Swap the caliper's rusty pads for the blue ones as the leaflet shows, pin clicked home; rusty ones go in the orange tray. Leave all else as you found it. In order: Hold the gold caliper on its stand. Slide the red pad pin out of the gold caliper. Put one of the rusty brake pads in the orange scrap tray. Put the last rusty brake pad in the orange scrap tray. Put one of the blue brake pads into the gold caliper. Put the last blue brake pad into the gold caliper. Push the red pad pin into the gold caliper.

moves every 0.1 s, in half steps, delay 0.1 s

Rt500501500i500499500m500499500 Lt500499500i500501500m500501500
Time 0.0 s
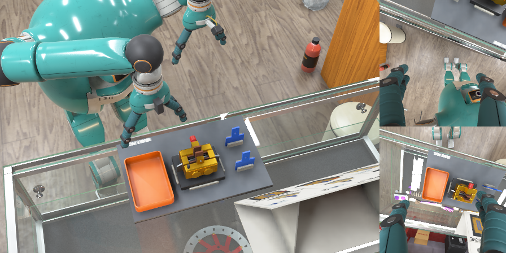C554 R477710400501600500584500555126t500425646i512574647m488574647e405667410 L504718472500600500416500445126t500575645i512426647m488426647e548677530

Rt500509500i500491500m500491500 L504500496500490500500t500491500i500509500m500509500
Rt500512500i500488500m500488500 L515500490500476503500t500488500i500512500m500512500
Rt500511500i500489500m500489500 L524500482501458504500t500489500i500511500m500511500
Rt500508499i500490499m500490499 L533502474501442507500t500492500i500511500m500511500
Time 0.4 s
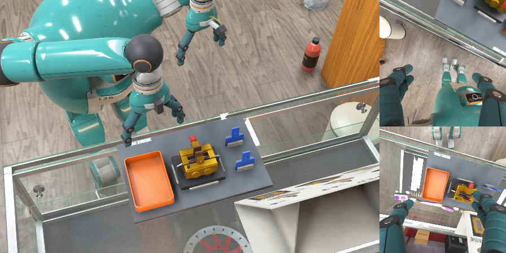C554 R477710400501600500584500555111t500435646i512564647m488564647e405667410 L506718470499600500424499435112t500565646i512436647m488436647e549678530

Rt500507500i500489500m500489500 L538502471501434507500t500493500i500511500m500511500
Rt500506500i500489500m500489500 L541502468501428507500t500494500i500511500m500511500e500500503
Rt500506500i500488500m500488500 L541500468503428506500t500494500i500511500m500511500
Rt500507500i500489500m500489500 L541500468501426507500t500493500i500511500m500511500
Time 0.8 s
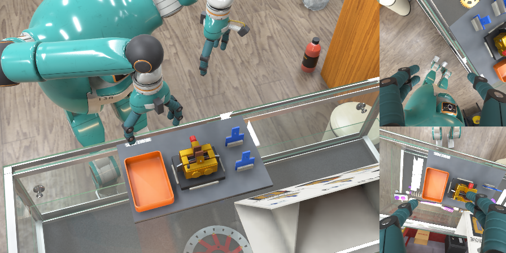C554 R477710400501600500584500555091t500443646i512551647m488551647e405667410 L514718464494600499465497406091t500557646i512449647m488449647e549679531

Rt500508500i500489500m500489500 L540502470501426507500t500493500i500511500m500511500
Rt500508500i500495500m500495500 L541502468501426507500t500492500i500510500m500510500
R507508505t500509500i500495500m500495500 L541502468503428506500t500492500i500505500m500505500
R516520512500498500500t500509500i500495500m500495500 L540500470501428504500t500491500i500504500m500504500e497496497
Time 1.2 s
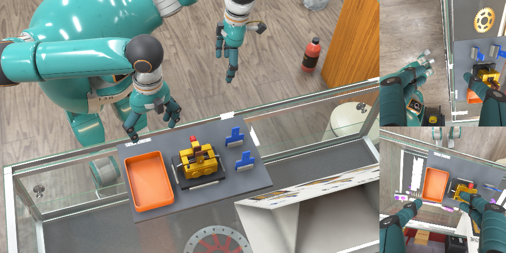C554 R477710400501600500584500555070t500453646i512540647m488540647e405667410 L524718456489599496526499403069t500547646i512461647m488461647e550680529

R531534523500494500500t500509500i500496500m500496500 L540500470500426506500t500491500e496494498
R542544532500492500500t500502499i500495499m500495499 L541500468501426507500t500502500e497496494
R550552535500492500500t500513498i500487498m500487498 L541502468501428507500t500493499i500509499m500509499e498496491
R553558536500492500500t500505499i500497499m500497499 L540502470501428507500t500496500i500501500m500501500
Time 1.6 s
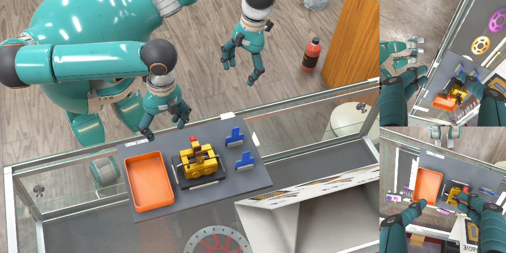C554 R484718406500600500581500558058t500460645i512535646m488535646e410669410 L532718450488599491568501427062t500542646i512463647m488463647e549679529

R550558535501492501500t500501500i500503500m500503500 L540502470501428507500t500487498i500508499m500508499
R546550534500492500500t500496501i500507501m500507501 L541502468501426507500t500499500i500497500m500497500
R537540526501494499500 L540500467503426506500i500497500m500497500
R526528520501494499500 L539500468503426506500
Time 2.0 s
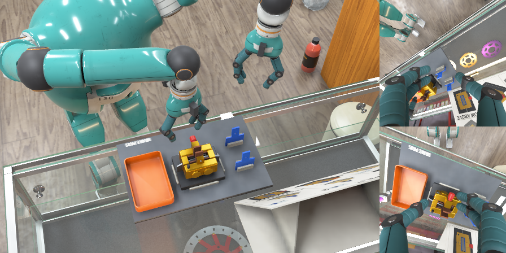C554 R495729413500600500578501563055t500463645i512535646m488535646e420673412 L541719443490598485596506473050t500534645i512468646m488468646e549679526

R515516511 L539502468501426507500e492490483
L540502470501426507500e491488481
R500502500 L538500471500430506500e491490478
L536502471501436504500
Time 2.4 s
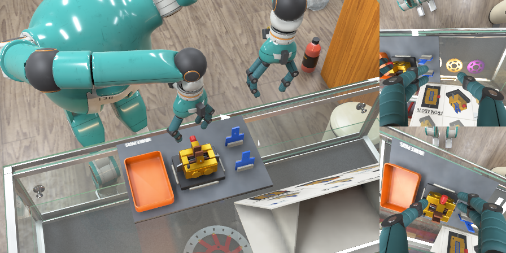C554 R498732415500600500576500565056t500463646i512536647m488536647e424675413 L550719436494598482595511528056t500537646i512464647m488464647e548677521

L528502478501448504500
L521500484500462503500
L513500491500478503500
hold
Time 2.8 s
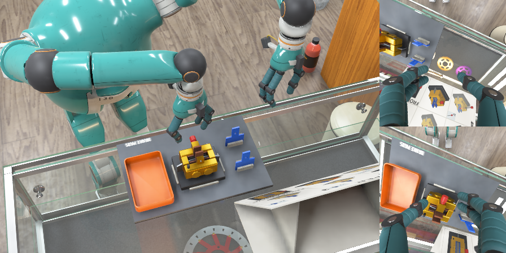C554 R498732415500600500576500565056t500463646i512536647m488536647e424676413 L556719432498598481580514559056t500537646i512464647m488464647e546676517

hold
R501502499t500501500i500499500m500499500
R502510493t500505500i500495500m500495500
R505522488
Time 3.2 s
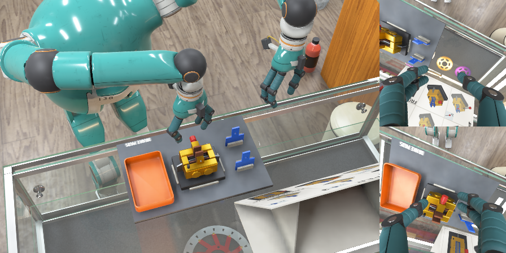C554 R498733414500600500576500565056t500463646i512536647m488536647e424676413 L556719432497598481579514560056t500537646i512464647m488464647e546676516

R505526485t500505500i500495500m500495500
R503526489499502501500t500505500i500495500m500495500
R500524494t500505500i500495500m500495500
R501520499t500505500i500495500m500495500
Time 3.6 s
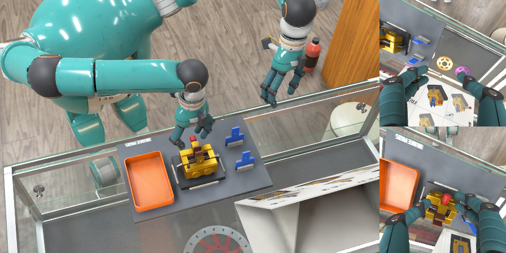C554 R499738412499600500577501564044t500469646i512530647m488530647e425678412 L556719432497598481579514560056t500537646i512464647m488464647e546676516

R500512500t500505500i500495500m500495500
R500504500t500505500i500495500m500495500
R500500500t500505500i500495500m500495500
Rt500505500i500495500m500495500
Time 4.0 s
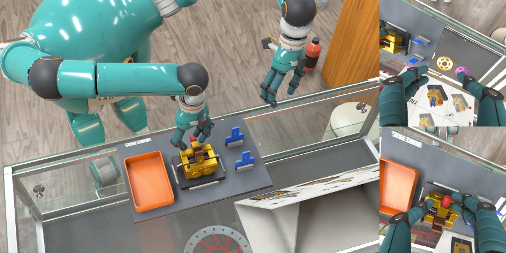C554 R499740412499600500577501564032t500475646i512524647m488524647e425679411 L556719432497598481579514560056t500537646i512464647m488464647e546676516

Rt500505500i500499500m500495500
Rt500505500i500501500m500495500
Rt500505500i500501500m500495500
Rt500505500m500495500
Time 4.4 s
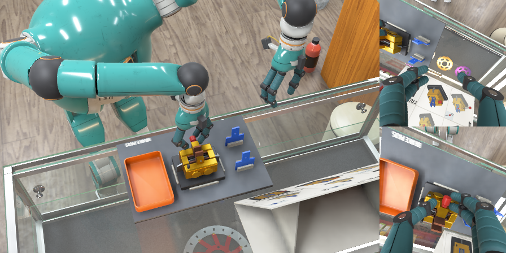C554 R499740412499600500577501564023t500481646i512523647m488519647e425679411 L556719432497598481579514560056t500537646i512464647m488464647e546676516

Rt500505500m500499500
Rt500505500m500500499
Rt500505500m500501500
Rt500505500
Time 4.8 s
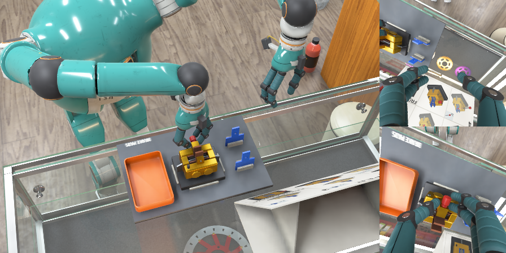C554 R499740412499600500577501564016t500488646i512524647m488518647e425679411 L556719432497598481579514560056t500537646i512464647m488464647e546676516

Rt500501500i500499500m500499500
Rt500507496i500493498m500492497
Rt500513493i500487496m500487495
Rt500518491i500484495m500484494
Rt500517491
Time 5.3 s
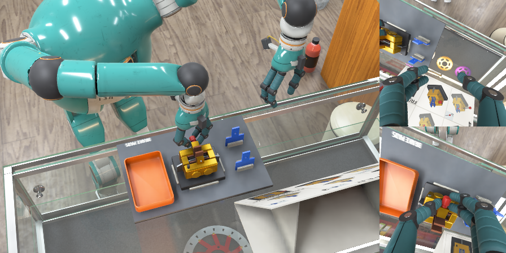C554 R499740412499600500577501564011t500490645i512521646m488517646e425679411 L556719432497598481579514560056t500537646i512464647m488464647e546676516

Rt500518490i500486495m500483493
Rt500520489i500485495m500482493
Rt500522487i500483493m500480491
Ri500484494
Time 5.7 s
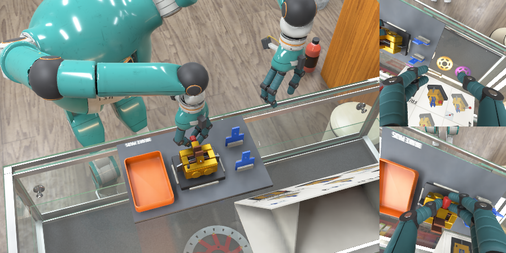C554 R499740412499600500577501564008t500492644i512519646m488516646e425679411 L556719432497598481579514560056t500537646i512464647m488464647e546676516

Ri500484494m500479491
Rt500521488
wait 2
R501498499
R500498500
R500498503
R498498504t500519489i500487495m500481492
R498498507t500514493i500491497m500485494
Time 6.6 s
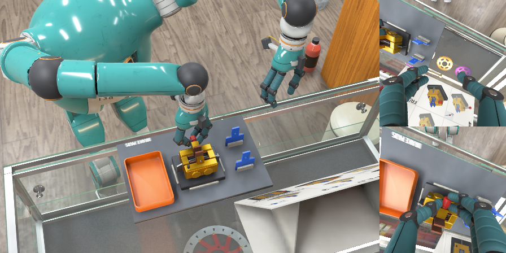C554 R499741412499600500577501564007t500492644i512517645m488516646e425679411 L556719431497598481579514560056t500537646i512464647m488464647e546676516

R498498510t500515492i500490497m500484494
R497498511t500518490i500488496m500482492
R497498511t500520489i500486495m500480492
R496498514t500521488i500485495m500479491
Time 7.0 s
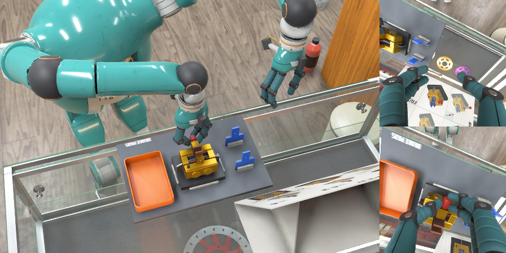C554 R498740413500600499577501564007t500492644i512517645m488516646e425679411 L556719431497598481579514560056t500537646i512464647m488464647e546676516

R495498515t500522488
R496498517
R496498517
R496498517
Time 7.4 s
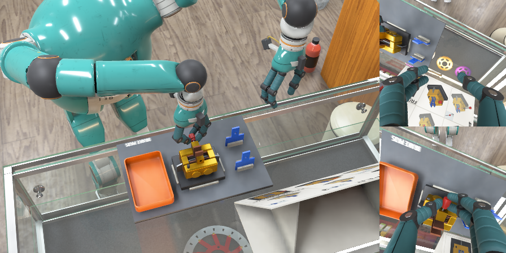C554 R498740414500600499577501564007t500492644i512517645m488515646e424678411 L556719431497598481579514560056t500537646i512464647m488464647e546676516

R495498518
R495498521
R496498522
R494498524
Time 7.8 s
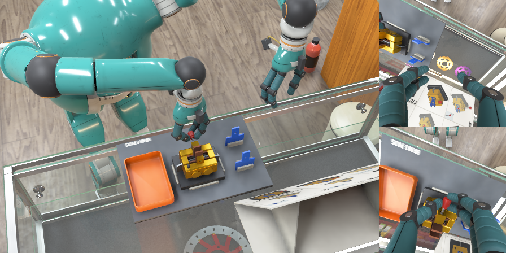C554 R497740416500600499577501564007t500492644i512517645m488515646e424677412 L556719431497598481579514560056t500537646i512464647m488464647e546676516

R494500524
R493500525
R493502525
R495502518
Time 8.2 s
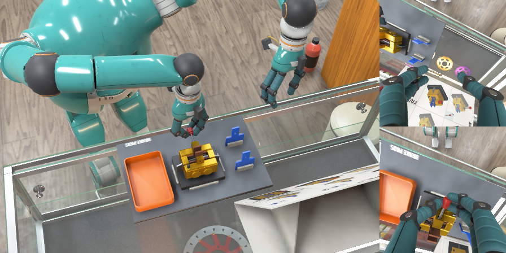C554 R496741420500600499577501564007t500492644i512517646m488515646e423676412 L556719431497598481579514560056t500537646i512464647m488464647e546676516

R498502510t500522487i500484493m500481492
Rt500517491i500488495m500485494
Rt500515492i500489496m500487495
hold
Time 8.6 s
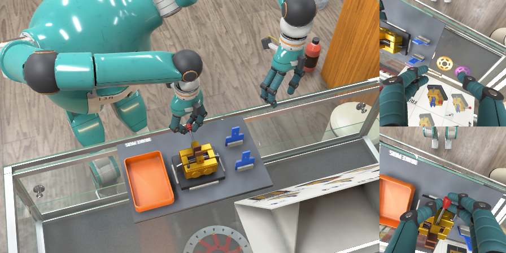C554 R496741422499600500577501564007t500492644i512517646m488515646e423676412 L556719432497598481579514560056t500537646i512464647m488464647e546676516

Ri500489496
Rt500511494i500492497m500490496
Rt500504498i500497499m500496499
R499502501t500499500i500501500m500501500
Rt500498500i500502500m500502500
Rt500497500i500503500m500503500
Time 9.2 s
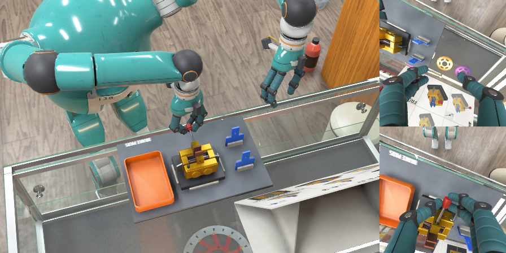C554 R496741422499600500577501564009t500491644i512519646m488517646e423676412 L556719432497598481579514560056t500537646i512464647m488464647e546676516

Rt500496500i500504500m500503500
R501496499t500483501i500513501m500511500
R501480499i500510501m500509500
R500462497501500499500i500505500m500505500
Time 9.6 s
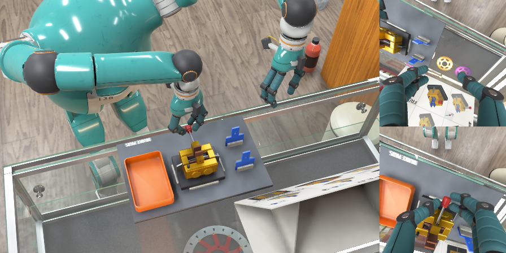C554 R496741422499600500577501564021t500485645i512524646m488521646e423676412 L556719432497598481579514560056t500537646i512464647m488464647e546676516

R504456480506502497500i500498500
R511462461511506498500
R516474440520510498500
R520484429524510497500
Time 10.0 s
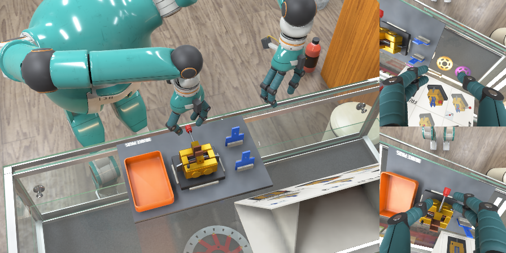C554 R497733418501600504578497562037t500473645i512528647m488527646e422675412 L556719432497598481579514560056t500537646i512464647m488464647e546676516

R518492439520508498500
R512494460513506499500
R507496481506504497500
hold
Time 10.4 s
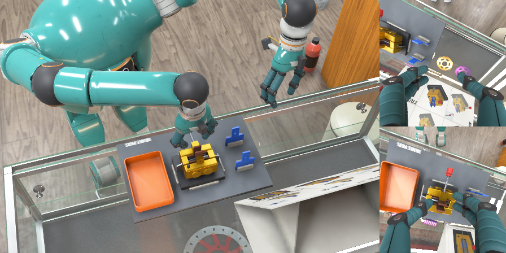C554 R500730406503598519582487556037t500473645i512527647m488527646e427683410 L556719431497598481579514560056t500537646i512464647m488464647e546676516

hold
hold
hold
R500514500t500505500i500495500m500495500
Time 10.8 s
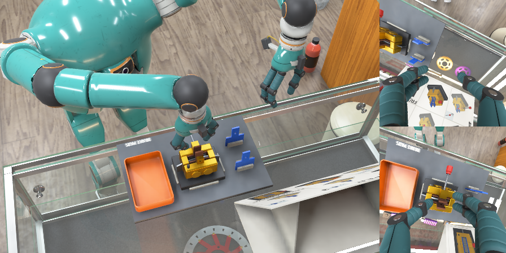C554 R501730405504598519582486556037t500473645i512527647m488527646e426683409 L556719432497598481579514560056t500537646i512464647m488464647e546676516

R500530497500500503500
R500534497t500505500i500495500m500495500
R500528500t500505500i500495500m500495500
Rt500505500i500495500m500495500
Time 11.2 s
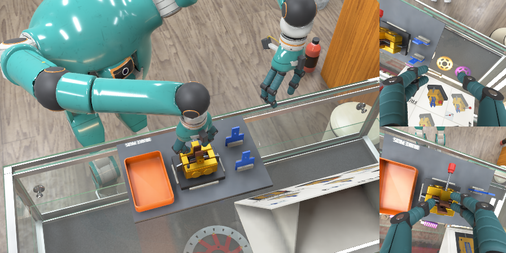C554 R501735405503598519582487556027t500478645i512522647m488522646e427685408 L556719432497598481579514560056t500537646i512464647m488464647e546676516

R500504500t500505500i500495500m500495500
R500500500t500505500i500495500m500495500
Rt500505500i500495500m500500499
Rt500505500i500495500m500501500
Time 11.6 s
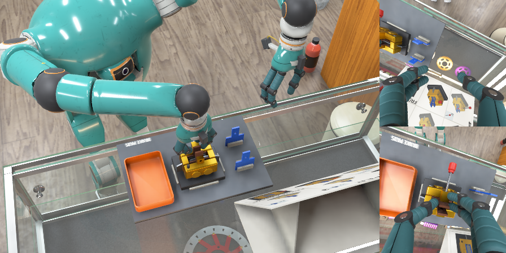C554 R501736405503598519582487556016t500484645i512516647m488518647e427685408 L556719432497598481579514560056t500537646i512464647m488464647e546676516

Rt500505500i500495500
Rt500503499i500497499m500495499
Rt500510495i500493497m500487496
Rt500516491i500488494m500481493 L500500500
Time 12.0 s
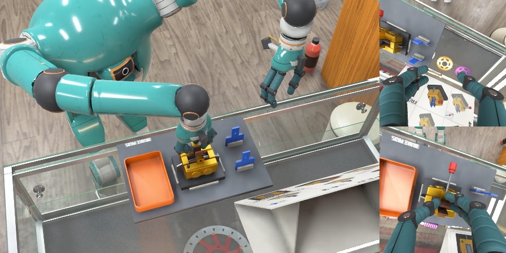C554 R500736405503598519582487556011t500487646i512511646m488519647e426685408 L556719432497598481579514560056t500537646i512464647m488464647e546676516

Rt500518490i500488494m500481493
Ri500491496m500480493
Rt500516492m500479492
R500498500t500515493
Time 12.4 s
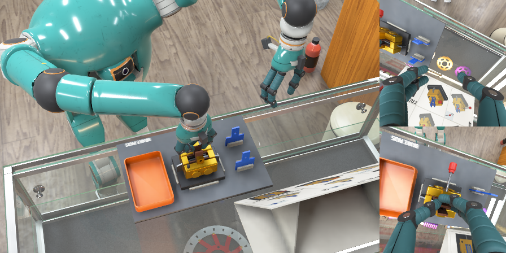C554 R501736405503598519582487556002t500490643i512500641m488519647e426685408 L556719432497598481579514560056t500537646i512464647m488464647e546676516

R500486500500502500500
R500468500500502497500m500478491
R500450500
R497440500500500500500
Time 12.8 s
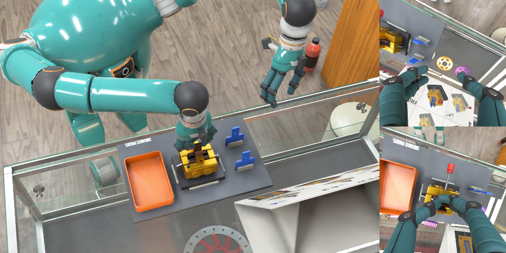C554 R501732405504598519582486555002t500490644i512500641m488519647e426684408 L556719432497598481579514560056t500537646i512464647m488464647e546676516

R486448496
R471458491
R447474483
R428490476497500500500
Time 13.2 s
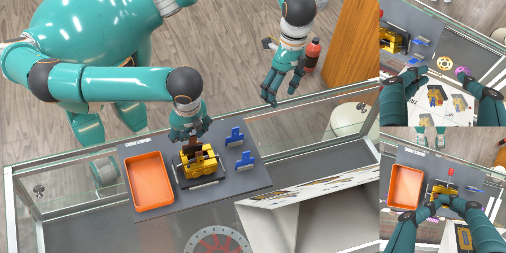C554 R496722404504598519582486555002t500490644i512500641m488519647e425680410 L556719432497598481579514560056t500537646i512464647m488464647e546676516

R420510467490500501500e415478468
R421528463484500503500e419482476
R431536462480500505500
R442538466480500505500
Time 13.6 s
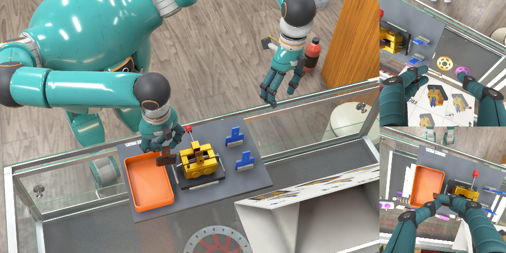C554 R479725397503599511583492556002t500490644i512500641m488519647e407676404 L556719432497598481579514560056t500537646i512464647m488464647e546676516

R456530472484500503500m500477490
R470522478489500502500
R485510489
hold
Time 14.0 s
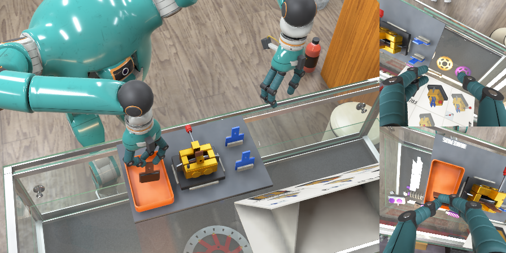C554 R471731391501600500583499556002t500490644i512500641m488519647e398675401 L556719432497598481579514560056t500537646i512464647m488464647e546676516

hold
hold
hold
R499510501493502498500
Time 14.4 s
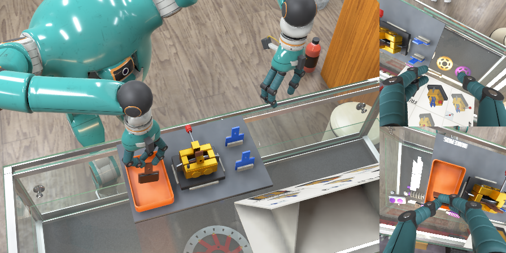C554 R471731391501600500583500556002t500490644i512500641m488519647e397675401 L556719432497598481579514560056t500537646i512464647m488464647e546676516

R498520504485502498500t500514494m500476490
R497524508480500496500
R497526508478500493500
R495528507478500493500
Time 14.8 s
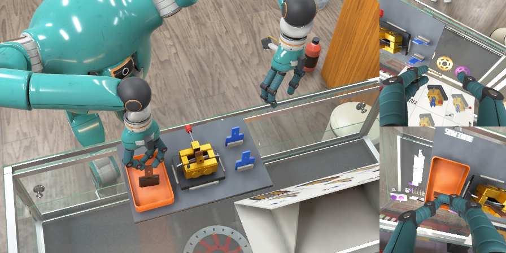C554 R470736392503599489583504556002t500490644i512500641m488519647e395674401 L556719432497598481579514560056t500537646i512464647m488464647e546676516

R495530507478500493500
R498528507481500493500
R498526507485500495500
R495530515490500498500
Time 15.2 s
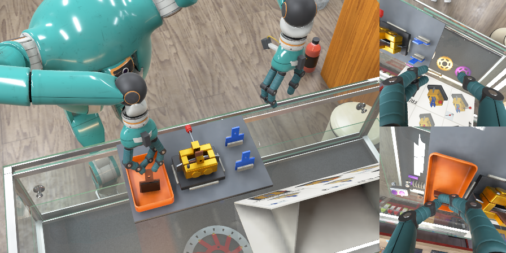C554 R470742393508596474583508554002t500490644i512500641m488519647e393673402 L556719432497598481579514560056t500537646i512464647m488464647e546676516

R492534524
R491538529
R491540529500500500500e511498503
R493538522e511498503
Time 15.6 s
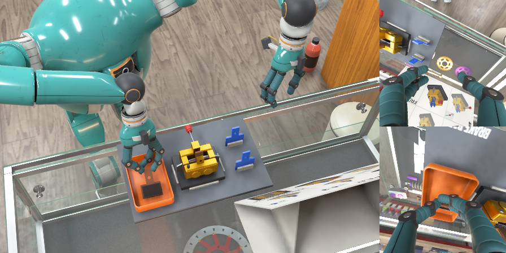C554 R468749398508595471584510554000t500491644i512499641m488516646e394673402 L556719432497598481579514560056t500537646i512464647m488464647e546676516

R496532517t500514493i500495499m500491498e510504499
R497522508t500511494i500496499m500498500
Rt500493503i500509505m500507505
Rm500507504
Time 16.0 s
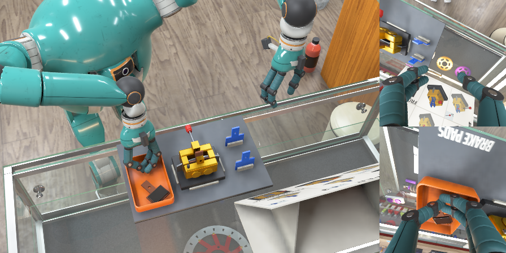C554 R467755401508595470583510554000t500496642i512502642m488503642e396673402 L556719432497598481579514560056t500537646i512464647m488464647e546676516

hold
R500500500t500491502i500509502m500509502
R500502500t500485501i500517501m500515501
Rt500484500i500521500m500516500
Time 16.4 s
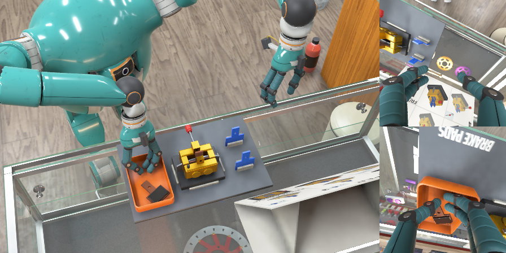C554 R467755401508595471584510554008t500487646i512511646m488512646e395673402 L556719432497598481579514560056t500537646i512464647m488464647e546676516

Ri500522500
R500498500i500519500m500506500
R500480500i500515501
R501462501
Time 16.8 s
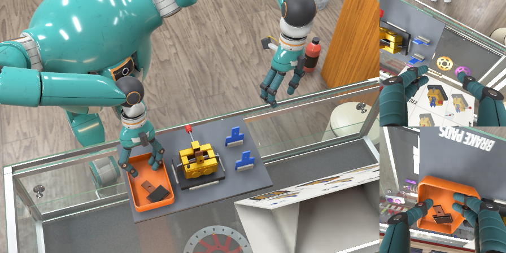C554 R467754401508595471584510554038t500473645i512530645m488526646e395673402 L556719432497598481579514560056t500537646i512464647m488464647e546676516

R506448500501500501500i500501501
R514444501506500500500i500493501
R531436499513500502500i500491500
R550436499518498502500i500492500
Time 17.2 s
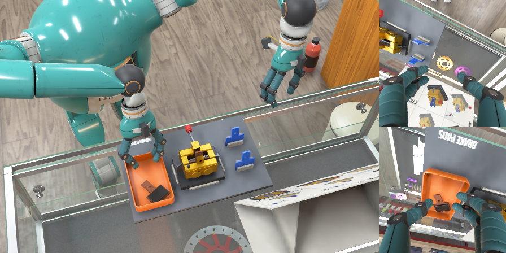C554 R469743401508596474584508554040t500473645i512533647m488526647e394671404 L556719432497598481579514560056t500537646i512464647m488464647e546676516

R564446499525498501500
R571460498530498503500
R578478497531498505500
R582490499532498503500
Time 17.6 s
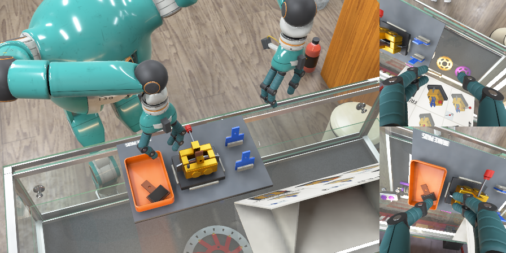C554 R483732401506600493583499556037t500473645i512527646m488526647e404673405 L556719432497598481579514560056t500537646i512464647m488464647e546676516

R577494499532500503500
R567494497528500502500
R550494499520500501500
R531496499511500501500
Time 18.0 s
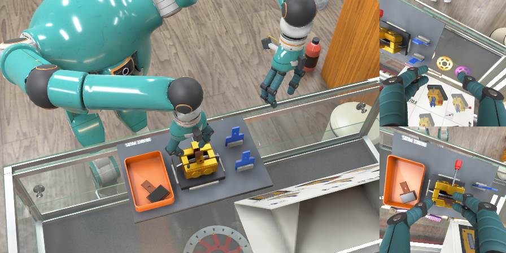C554 R499730401503599515582488556037t500473645i512527646m488526647e423682408 L556719432497598481579514560056t500537646i512464647m488464647e546676516

R516498499
R504500499501500499500
hold
hold
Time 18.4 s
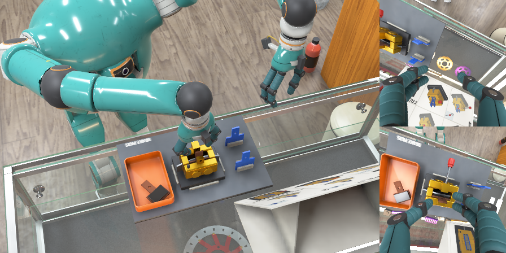C554 R502730401503598519582486555037t500473645i512527646m488526647e430686410 L556719432497598481579514560056t500537646i512464647m488464647e546676516

hold
R501514499t500505500i500495500m500495500
R500526497
R499532499m500495500
